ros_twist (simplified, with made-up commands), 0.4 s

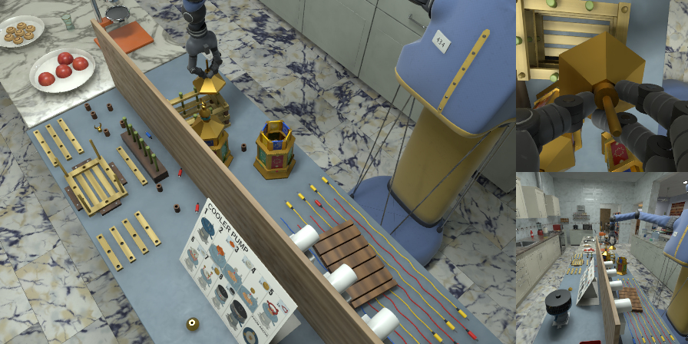R 709 -562 1104, -7 1 -100, -100 2 7, 5, tips 0 -16 176, 15 22 178, -15 0 174. Base. Camera 1185 537 2202, -30 -47 -83, -85 53 0

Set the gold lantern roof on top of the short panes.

twist: {linear: {x: -0.084, y: 0.252, z: 0.043}, angular: {x: 0.01, y: 0.02, z: 0.10}}
gripper: {position: 0.000}
thumb: {thumb_x: 0.000, thumb_y: -0.002, thumb_z: 0.002}
index: {index_x: 0.000, index_y: 0.000, index_z: 0.000}
middle: {middle_x: 0.000, middle_y: 0.000, middle_z: 0.000}
cmd_vel: {linear: {x: 0.000, y: 0.000}, angular: {z: 0.000}}
